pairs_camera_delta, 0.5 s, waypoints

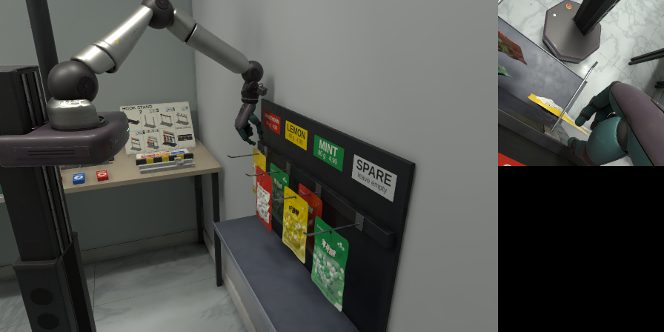R 27 -95 1285, 49 73 48, -80 59 -8, 8, tips 15 30 124, 16 63 125, 6 44 74, -10 40 66, -21 39 60. Camera 1522, 0 -93 -36

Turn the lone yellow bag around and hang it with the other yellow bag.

position x=-2 y=+47 z=+18 rotation rx=+0.0 ry=+0.2 rz=+0.3 grip=+1 thumb thumb_x=+0 thumb_y=+0 thumb_z=+0 index index_x=+0 index_y=+0 index_z=+0 middle middle_x=+0 middle_y=+0 middle_z=-1 ring ring_x=+0 ring_y=+1 ring_z=-1 little little_x=+0 little_y=+0 little_z=-1
